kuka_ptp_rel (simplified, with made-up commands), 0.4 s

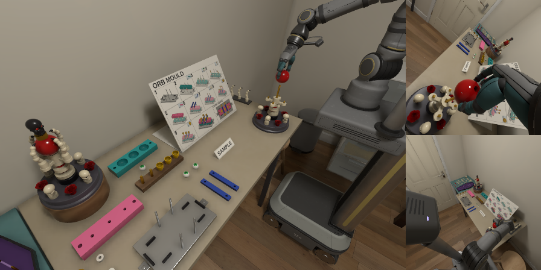R joints 45 -8 59 124 52 55 -95, 354 193 1048, 0 0 -100, 18 98 0, 33, tips 13 9 105, 13 70 105, 6 38 53. Torso joints 578. Base. Camera 83 1041 1400, 49 -59 -64, -77 -64 0

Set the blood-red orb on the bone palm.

PTP_REL {A1 -0.33, A2 5.71, A3 2.08, A4 1.83, A5 -3.10, A6 -6.28, A7 0.26}
GRIP(17.0)
